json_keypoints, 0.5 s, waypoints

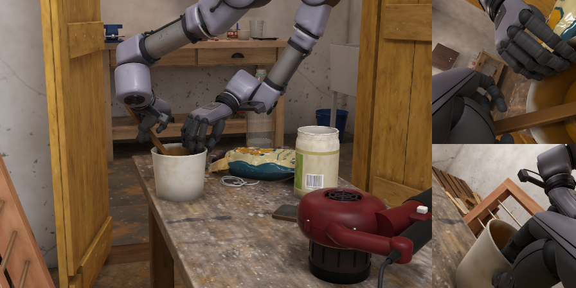R 220 17 755, 12 34 -93, 22 91 36, 1, tips 15 37 124, 21 53 125, 5 52 124, -11 51 121, -31 61 109. L 332 68 797, 43 -27 -86, 1 96 -29, 16, tips 16 -25 109, 23 -69 110, 5 -44 74, -11 -40 66, -27 -38 59. Base. Camera -433 1156 1089, 46 -86 -23, -88 -47 0
{"right": {"points": [205.4, -23.9, 866.7, 217.8, 7.4, 751.1, 222.4, 26.2, 758.5], "thumb": [15.0, 36.7, 124.0], "index": [20.9, 52.5, 125.3], "middle": [5.0, 52.3, 124.4], "ring": [-11.1, 51.3, 121.5], "little": [-31.1, 61.5, 109.1]}, "left": {"points": [280.9, 100.2, 900.6, 332.3, 85.2, 791.7, 331.8, 50.6, 802.2], "thumb": [15.5, -25.0, 108.5], "index": [22.9, -68.7, 109.8], "middle": [5.0, -43.8, 74.0], "ring": [-11.3, -40.3, 66.1], "little": [-27.0, -37.5, 59.2]}, "base": [0.0, 0.0, 0.000]}

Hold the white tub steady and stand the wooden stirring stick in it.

{"right": {"points": [205.5, -25.2, 875.6, 217.5, 4.1, 759.1, 223.4, 27.8, 768.6], "thumb": [15.0, 32.9, 124.3], "index": [21.0, 56.1, 125.4], "middle": [5.0, 55.7, 124.4], "ring": [-11.2, 55.0, 121.8], "little": [-31.8, 65.5, 109.6]}, "left": {"points": [277.5, 133.6, 956.4, 329.1, 132.0, 843.5, 328.2, 70.5, 862.2], "thumb": [15.5, -5.4, 122.1], "index": [24.7, -87.3, 123.4], "middle": [5.0, -43.7, 73.1], "ring": [-11.4, -40.4, 65.8], "little": [-27.1, -37.5, 59.3]}, "base": [0.0, -0.2, 0.000]}
